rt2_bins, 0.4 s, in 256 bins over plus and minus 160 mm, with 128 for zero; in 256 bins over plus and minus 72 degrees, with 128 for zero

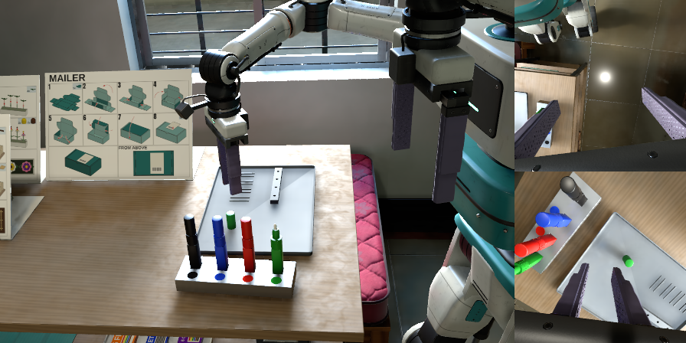R 531 -224 949, 0 0 -100, 23 -97 0, 36. L 310 208 1200, 0 0 -100, 0 100 0, 128. Base. Camera 599 831 1591, -10 -86 -51, -99 16 -7

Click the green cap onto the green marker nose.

0 132 84 89 128 128 135 184 128 128 128 128 128 128 0 128 128 128
